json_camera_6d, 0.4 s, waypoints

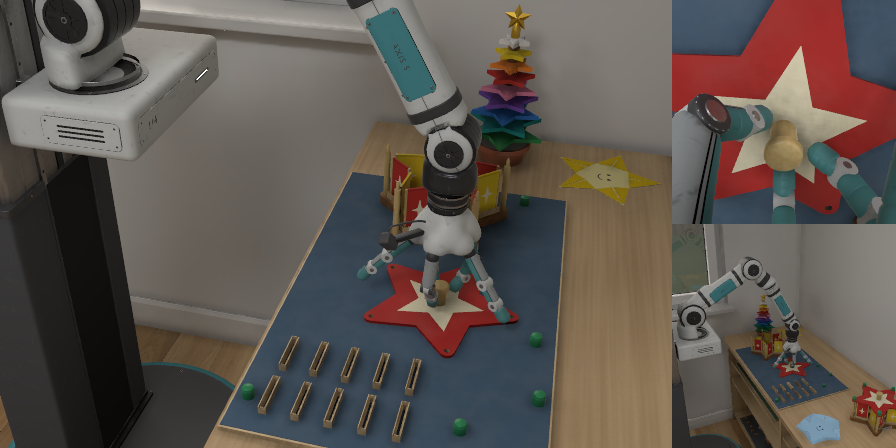R 159 99 1245, 0 84 54, 44 -49 75, 38, tips 0 -27 147, 112 -36 129, 16 22 147, -16 22 147, -110 -36 132. Base. Camera 1561, 0 -84 -54
{"arm": {"position": [0.159, 0.099, 1.245], "rotation": [-0.896, -0.245, 0.370, 0.443, -0.487, 0.753], "gripper": 0.038, "thumb": [0.000, -0.027, 0.147], "index": [0.112, -0.036, 0.129], "middle": [0.016, 0.022, 0.147], "ring": [-0.016, 0.022, 0.147], "little": [-0.110, -0.036, 0.132]}, "base": [0.000, 0.000, 0.000]}

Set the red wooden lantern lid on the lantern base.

{"arm": {"position": [0.159, 0.102, 1.247], "rotation": [-0.896, -0.250, 0.366, 0.444, -0.488, 0.751], "gripper": 0.030, "thumb": [0.000, -0.021, 0.147], "index": [0.111, -0.036, 0.130], "middle": [0.013, 0.017, 0.147], "ring": [-0.013, 0.017, 0.147], "little": [-0.113, -0.037, 0.129]}, "base": [0.000, 0.000, 0.001]}
